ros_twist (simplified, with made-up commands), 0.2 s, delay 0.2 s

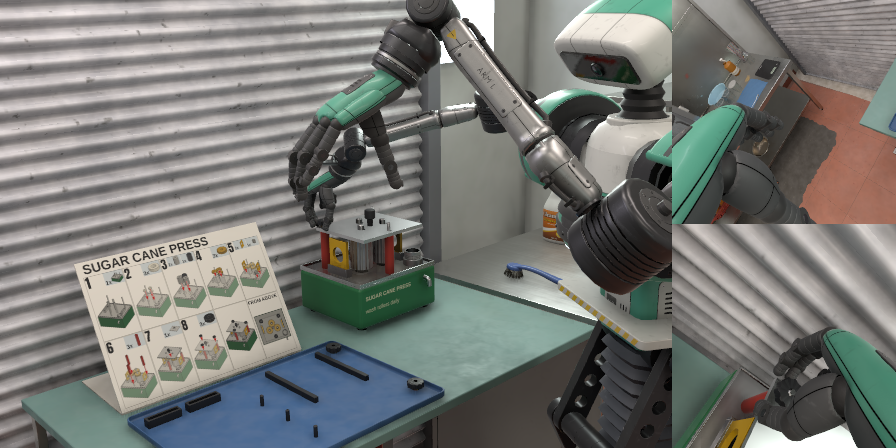R 392 -714 226, -1 1 -100, 56 -83 -1, 33, tips 27 24 124, 23 71 125, 6 72 125, -10 40 65, -22 39 59. L 506 209 525, 0 0 -100, -100 0 0, 96, tips 15 12 123, 21 -106 124, 4 -106 125, -13 -107 122, -28 -104 102. Base. Camera 691 1152 739, -17 -95 -26, -98 19 -4

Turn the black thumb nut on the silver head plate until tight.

right_twist: {linear: {x: 0.003, y: -0.003, z: 0.000}, angular: {x: -0.01, y: -0.01, z: 1.28}}
right_gripper: {position: 0.032}
right_thumb: {thumb_x: 0.006, thumb_y: -0.005, thumb_z: -0.001}
right_index: {index_x: 0.000, index_y: 0.000, index_z: 0.000}
right_middle: {middle_x: 0.000, middle_y: 0.000, middle_z: 0.000}
right_ring: {ring_x: 0.000, ring_y: 0.000, ring_z: 0.000}
right_little: {little_x: 0.000, little_y: 0.000, little_z: 0.000}
left_twist: {linear: {x: 0.000, y: 0.000, z: 0.000}, angular: {x: 0.00, y: 0.00, z: 0.00}}
left_gripper: {position: 0.096}
left_thumb: {thumb_x: 0.000, thumb_y: 0.000, thumb_z: 0.000}
left_index: {index_x: 0.000, index_y: 0.000, index_z: 0.000}
left_middle: {middle_x: 0.000, middle_y: 0.000, middle_z: 0.000}
left_ring: {ring_x: 0.000, ring_y: 0.000, ring_z: 0.000}
left_little: {little_x: 0.000, little_y: 0.000, little_z: 0.000}
cmd_vel: {linear: {x: -0.003, y: -0.001}, angular: {z: -0.01}}
